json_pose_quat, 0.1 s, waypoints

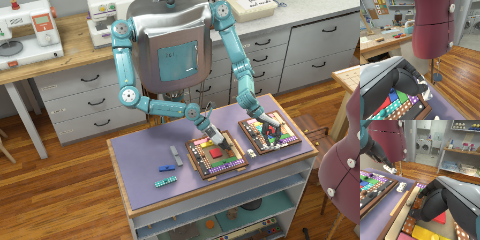R 541 76 52, 1 57 -82, 100 -1 0, 24, tips 16 20 124, 15 74 125, 6 45 68. L 636 245 89, 55 -18 -82, -32 -95 0, 2, tips 15 -35 124, 16 -61 125, 6 -44 64. Base. Camera 1480 -440 1293, -67 21 -71, 34 94 -3
{"right": {"position": [0.541, 0.076, 0.052], "rotation": [0.209, -0.677, -0.673, -0.211], "gripper": 0.024, "thumb": [0.016, 0.020, 0.124], "index": [0.015, 0.074, 0.125], "middle": [0.006, 0.045, 0.068]}, "left": {"position": [0.636, 0.245, 0.089], "rotation": [0.049, 0.940, -0.153, 0.300], "gripper": 0.002, "thumb": [0.015, -0.035, 0.124], "index": [0.016, -0.061, 0.125], "middle": [0.006, -0.044, 0.064]}, "base": [0.000, 0.000, 0.000]}

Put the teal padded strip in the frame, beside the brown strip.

{"right": {"position": [0.544, 0.068, 0.073], "rotation": [0.207, -0.677, -0.675, -0.208], "gripper": 0.023, "thumb": [0.015, 0.020, 0.124], "index": [0.015, 0.073, 0.125], "middle": [0.006, 0.044, 0.073]}, "left": {"position": [0.623, 0.220, 0.089], "rotation": [0.073, 0.925, -0.230, 0.295], "gripper": 0.000, "thumb": [0.016, -0.041, 0.122], "index": [0.016, -0.055, 0.123], "middle": [0.006, -0.044, 0.065]}}
